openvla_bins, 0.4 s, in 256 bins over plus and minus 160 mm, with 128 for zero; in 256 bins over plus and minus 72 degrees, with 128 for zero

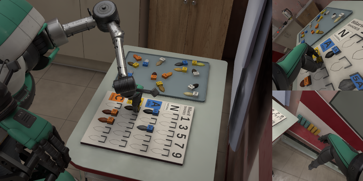R -213 145 812, -2 79 62, 97 18 -19, 96, tips 15 -12 123, 21 106 124, 4 106 125, -13 107 122, -28 104 102. L 3 64 1410, 0 75 66, -26 64 -73, 8, tips 15 -31 123, 15 -63 125, 6 -45 63, -10 -43 56, -22 -42 51. Base. Camera 950, 2 -79 -62

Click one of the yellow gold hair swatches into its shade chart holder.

128 128 128 128 128 128 255 128 128 128 128 128 128 128 128 128 128 128 128 128 128 128 129 121 123 128 128 128 0 128 128 128 128 128 128 128 128 128 128 128 128 128 128 128 128 128 128
